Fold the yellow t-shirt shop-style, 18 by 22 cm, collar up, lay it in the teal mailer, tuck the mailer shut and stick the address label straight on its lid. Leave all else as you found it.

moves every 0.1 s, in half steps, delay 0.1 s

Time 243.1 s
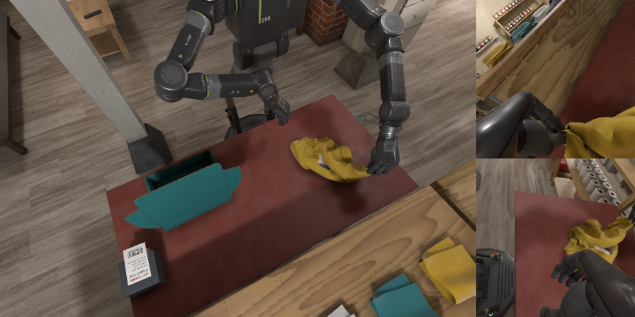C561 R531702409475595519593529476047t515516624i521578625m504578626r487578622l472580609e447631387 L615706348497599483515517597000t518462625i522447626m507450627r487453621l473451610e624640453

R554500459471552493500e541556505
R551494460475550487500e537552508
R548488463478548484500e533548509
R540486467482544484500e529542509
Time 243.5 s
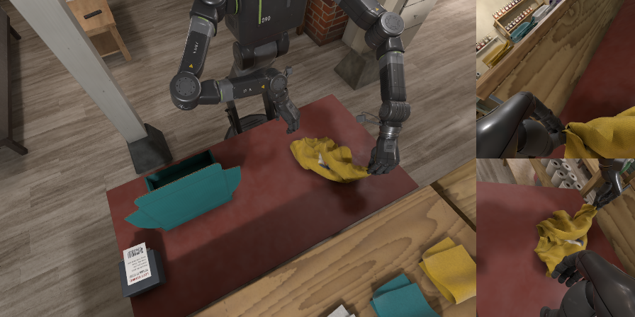C561 R542702401484598509580518442047t515516624i521578625m504578626r487578622l472580609e455641388 L615706348497599483515517597000t518462625i522447626m507450627r487453621l473451610e624640453

R534484473485540482500e524536510
R526484479489534484500e518530510
R520486483490526486500e514522509
R512490489494518492500e511516506
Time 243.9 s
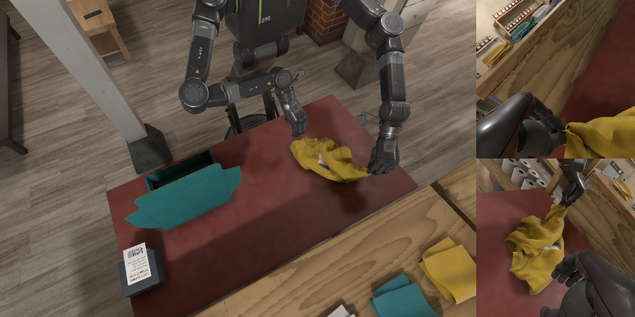C561 R548700395497600502563504423047t516516624i521578625m504578626r487578622l472580609e458648390 L615706348497599483515517597000t518462625i522447626m507450627r487453621l473451610e624640453

R506494496
R502496501499504497500
R500498500
hold
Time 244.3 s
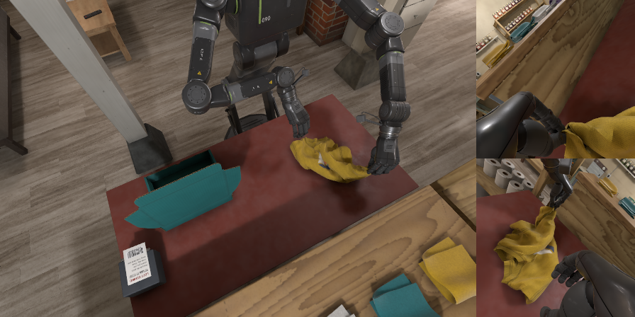C561 R550699394500600500559500419047t516516624i521578625m504578626r487578622l472580609e459649390 L615706348497599483515517597000t518462625i522447626m507450627r487453621l473451610e624640453

hold
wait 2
R497496501
R497494503
hold
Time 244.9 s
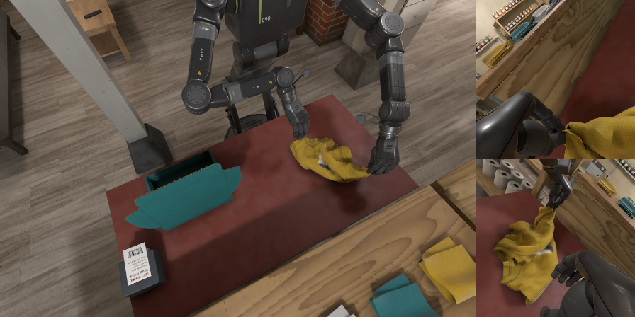C561 R550699394500600500559500419047t516516624i521578625m504578626r487578622l472580609e459649390 L615706348497599483515517597000t518462625i522447626m507450627r487453621l473451610e624640453

hold
R499496502
hold
Re501508496 L499504502e503512499
L500518500504504499500t501471486i498515493m497507495r499495501l498495501
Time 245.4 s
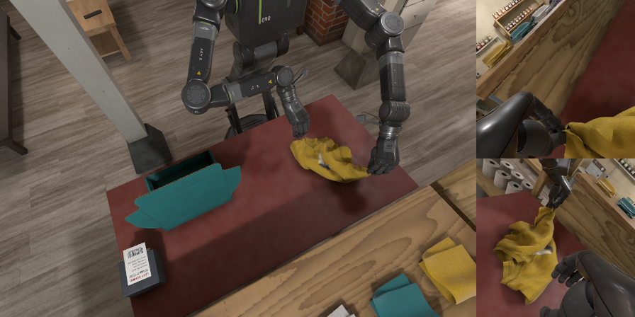C561 R550698394500600500559500419047t516516624i521578625m504578626r487578622l472580609e459649390 L615707347497598483515517597000t518462625i522447626m507450627r487453621l473451610e624640453

L500536500509508499500t498496496i499496499m498491499r499482502l497485502
L499542497511512497500t498518499i499479500m498475500r499471502l499476501
L499548497511512497500t498524500i499477499m500470501r500479500l501475499
L498538499509510497500t499526501i499479499m500478499r502490499l502484498
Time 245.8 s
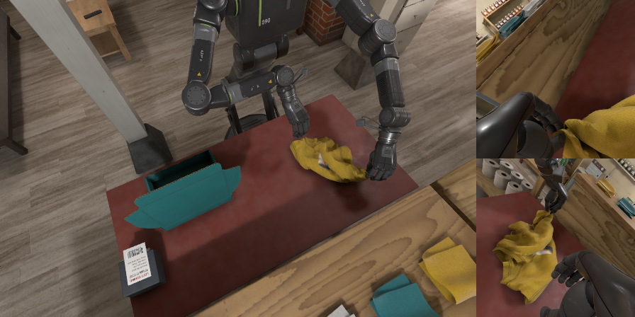C561 R550698394500600500559500419047t516516624i521578625m504578626r487578622l472580609e459650389 L615715347497599490522510597027t516473624i521432626m504430627r486428623l471429611e616645449

L497518501505508497500t499512500i500490499m500492498r501494498l501491498
L499504504t500503500i500497500r501495499
L499500504500504500500t500499500
L501500503m500501500r500498500
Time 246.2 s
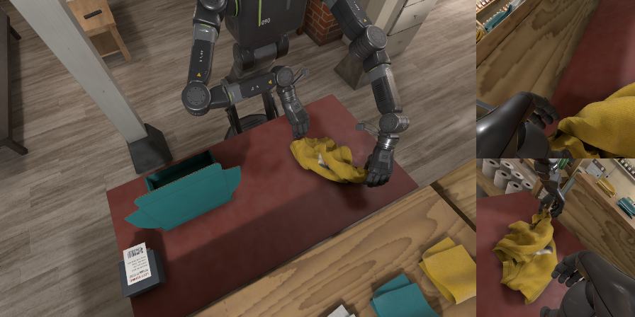C561 R549698394500600500559500419047t516516624i521578625m504578626r487578622l472580609e459650389 L615718347498600492526508596048t515485625i521422625m504421625r488422621l472420609e610646445

L499498502503504499500
L501474509503508499500
L503444518503514499500
R499498502 L507426530503516499500
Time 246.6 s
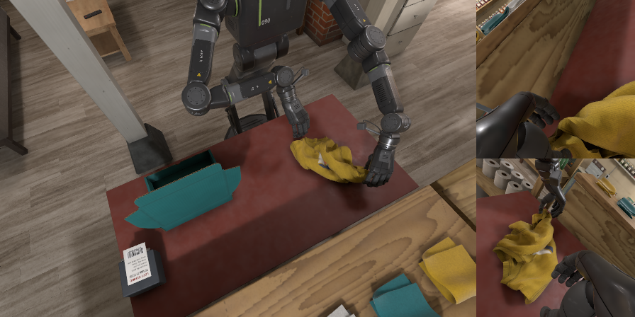C561 R549698393500600500559500419047t516516624i521578625m504578626r487578622l472580609e459650389 L615714348498600494531506595047t515484624i521422626m504422625r488422621l472420609e613644446

L502426539503518499500
L497444547502522501500e563472540
L490464551502524501500
L485480560504524499500
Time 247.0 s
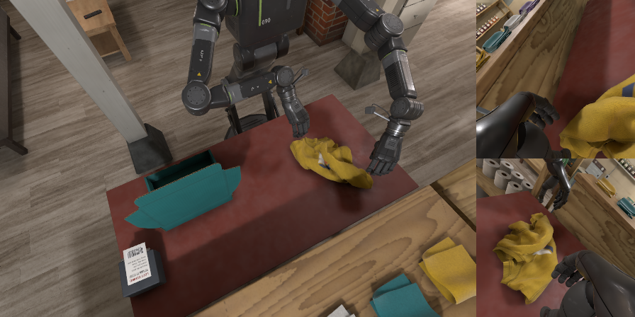C561 R550698394500600500559500419047t515516624i521578625m504578626r487578622l472580609e459649390 L615703356498600495543505590047t515484624i521422626m504422625r488422621l472420609e626639454

L477484570504524499500
L473486582504524499500
L469488589503524499500
L464492591503522499500e546490559
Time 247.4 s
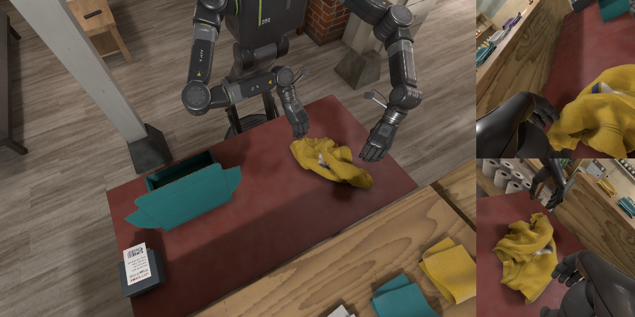C561 R550698394500600500559500419047t516516624i521578625m504578626r487578622l472580609e459649390 L610701370499600497557503582047t515484624i521422626m504422625r488422621l472420609e636638465

L461494593503520499500
L458494589504520499500
L459496588504518499500
L469498563504514499500
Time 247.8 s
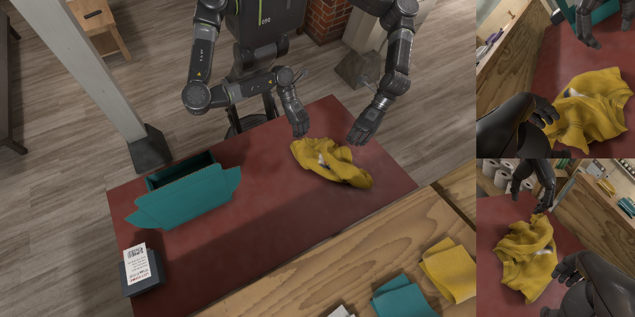C561 R550698394500600500559500419047t516516624i521578625m504578626r487578622l472580609e459649390 L603700387500600499567500574047t515484624i521422626m504422625r488422621l472420609e643636476

L485500533502506501500
hold
L498498499
hold
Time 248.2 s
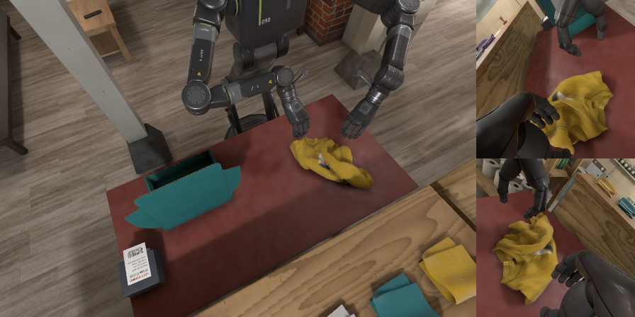C561 R550698394500600500559500419047t516516624i521578625m504578626r487578622l472580609e459649390 L601700391500600500569500572047t515484624i521422626m504422625r488422621l472420609e644637478

R501504503e505512497 L496502501e501512498
R511518504 L491516503e499518497
R520534504500502500500 L488532504
R525540502 L486538504500502500500
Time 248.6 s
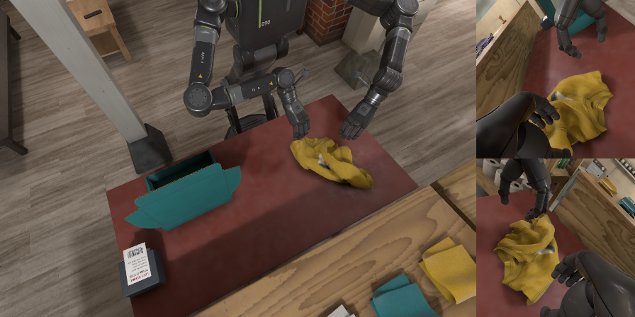C561 R551701394500600500559500419047t516516624i521578625m504578626r487578622l472580609e460651389 L600702391500600500569500572047t515484624i521422626m504422625r488422621l472420609e644638478

R525550502500504500500 L486548504
R523554501500504500500 L484552505500502500500
R519558506500504500500 L486554504
R513558504498504499500e520526515 L489554503
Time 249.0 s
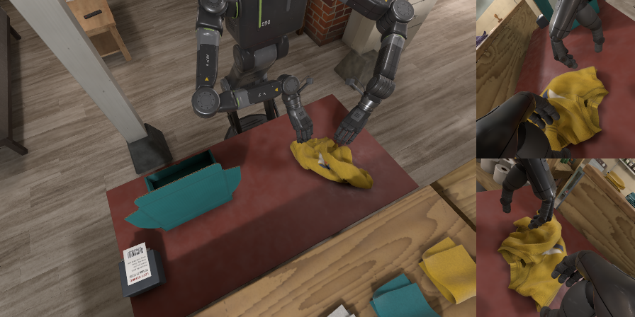C561 R556712394500600501556501417047t516516624i521578625m504578626r487578622l472580609e466658392 L597713392500600500570500571047t515484624i521422626m504422625r488422621l472420609e642644477

R509558505498504499500e517524514 L494554500
R505556504 L496550501500502500500
R503554503 L496548501
R501548503 L498542499
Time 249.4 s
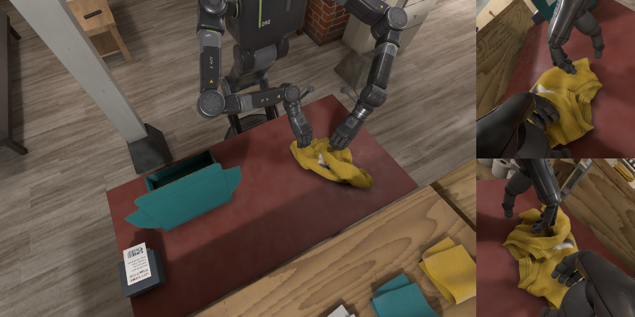C561 R558723395500600500555500416047t516516624i521578625m504578626r487578622l472580609e468663395 L596723392500600501571500571047t515484624i521422626m504422625r488422621l472420609e639649476

R499540502 L497536501
R499522502 L497520501
hold
hold
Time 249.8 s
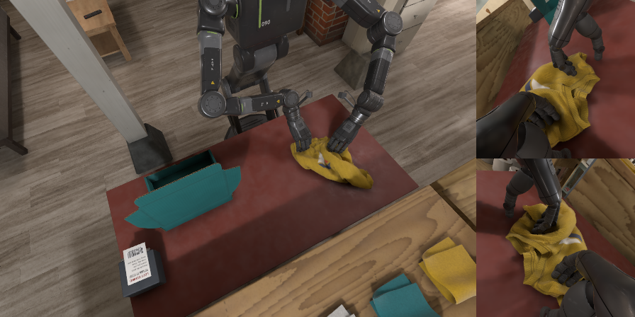C561 R558728395500600499555500416047t516516624i521578625m504578625r487578622l472580609e468665397 L596728392500600500571500571047t515484624i521422626m504422625r488422621l472420609e637652475

hold
Rt499501500i500498500m500498500r500498500l500498500 Lt500498500i500502500m500501501r500502500l501503500
Rt499505500i500495500m500495500r500495500l500494500 Lt500495500i500505500m500504501r500505500l501506500
Rr500495500 Lt500495500i500505500m500504500
Rt500504500i500495500m500495500r500495500l500494500 L499500502t500495500i500505500m500505500r500505500l500505500
Rt500504500i500495500m500495500r500495500l500494500 Lt500496500i500506500m500505500r500505500l500505500
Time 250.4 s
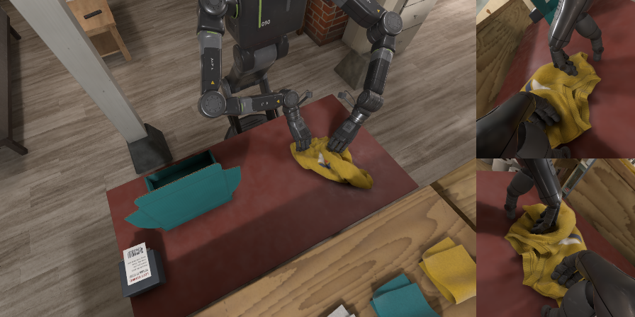C561 R558728394500600499555499416039t515520624i521574625m504574625r488574622l472575609e468665397 L596728391500600500571500571039t515480625i521426626m504426625r488426621l473425609e637652475

Ri500495500r500495500l500495500 Lt500496500i500506500m500505500r500505500l500505500
Rt500503500i500495500m500496500r500495500l500495500 Lt500496500i500506500m500505500r500505500l500505500
R497502501t500504500i500495500m500496500r500495500l500495500 Lt500495500i500506500m500505500r500505500l500505500
Ri500495500m500496500r500495500l500495500 Lt500495500i500506500m500505500r500505500l500505500
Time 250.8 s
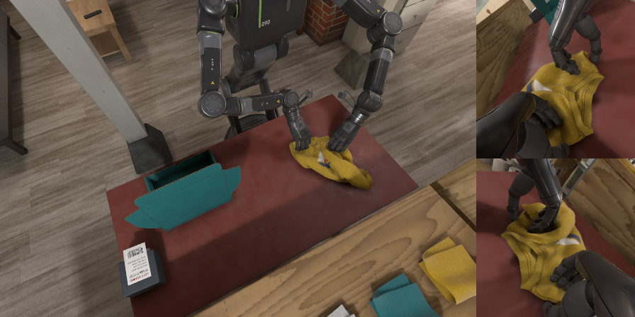C561 R558728394500600499555499417031t515523624i521569625m504569625r488568622l472569609e468665397 L596728391500600500571500571030t515476625i521432626m504431625r488431622l473431609e637652475

Rt500504500i500495500m500496500r500494500l500495500 Lt500495500i500506500m500505500r500505500l500505500
Rt500504500i500495500m500496500r500494500l500495500 Lt500495500i500506500m500505500r500505500l500505500
Rt500504500i500495500m500496500r500494500l500495500 Lt500495500i500507500m500505500r500505500l500505500
Rt500504500i500494500m500496501r500494500l500495500 Lt500495500i500507500m500505500r500505500l500505500
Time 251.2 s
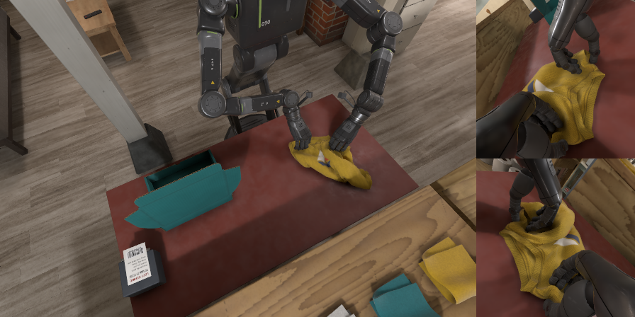C561 R558728394500600499555499417022t515527624i521564626m504565625r487562622l472563609e468665397 L596728391500600500571500571018t515471625i521438626m504436625r488437622l473437609e637652475

Rt500504500i500494500m500496501r500494500l500495500 Lt500494500i500508499m500505500r500505500l500505500
Rt500504500i500494499m500496500r500494500l501495500 Lt500494500i500508499m500505500r500505500l500505500
Rt500504500i500494500m500495500r500494500l501495500 Lt500494500i500508499m500505500r500505500l500505500
Rt500504500i500494500m500495500r500494500l500495500 Lt499493499i500506499m500505500r500505500l500505500
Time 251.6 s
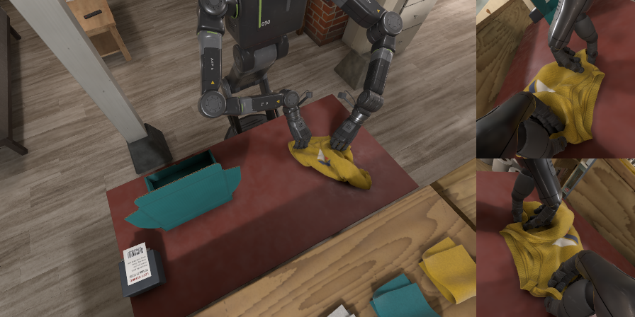C561 R558728394500600499555499417011t515533624i521557625m504559625r487554622l472556609e468665397 L596728391500600500571500571005t516465625i521447626m504443625r488443622l472444609e637652475

Rt500505500i500495500m500496500r500494499l500495500 Lt499492499i500506498m500505500r500505500l500505500
Rt500505500i500493499m500495500l500495500 Lt500491499m500506499r500506500l500505500
Rt500505500i500494499m500495500 Lt500496499i500503499m500506499r500506500
R497502503t500506500i500494498m500495500r500499500 Li500502499m500506499
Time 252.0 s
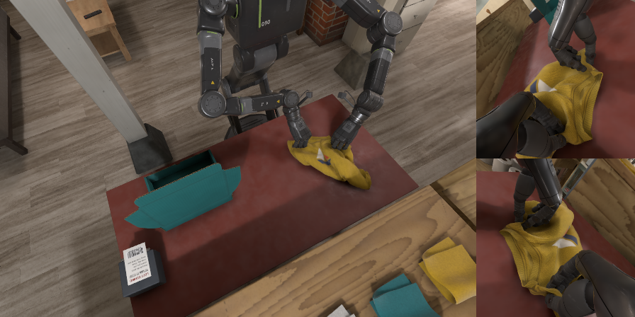C561 R558728394500600499555499417002t515536625i522552626m504554625r487548621l472550609e468665397 L596728391500600500571500571000t515463626i521448626m504447626r487449622l472450609e637652475

Rt500507500m500495500 Lm500506499
Rt500504499i499498499 Lt501483495i499507497m500503498
Rt501515495i498491497m501496498 Lt503470488i498514494m500505496
Rt503528488i497484494m501493496 Lt505460480i497520491m501508495
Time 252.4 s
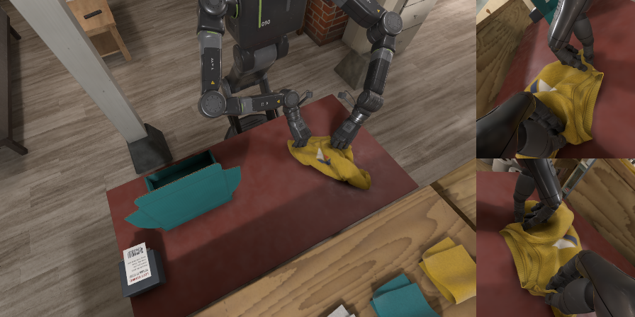C561 R559728394500600499555499417000t515537626i522551626m503551626r487547622l472549609e469665397 L596728391500600500571500571000t515462625i521448626m504450626r487452622l472451609e637652475

Rt505539480i497478490m501490494 Li498521490m501508495
hold
Ri493482491
Ri495480490 L497502501
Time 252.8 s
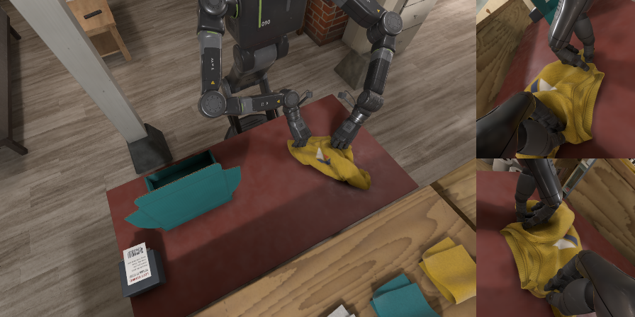C561 R559728395500600500555500417000t514539625i522549625m502549625r487547621l472549609e469665397 L596728391500600500571500571000t515460625i521448626m505450625r487453622l472451609e637652475

R496500499t506537481
hold
R499502497 L498500499
R499502497m503490496
L496500499
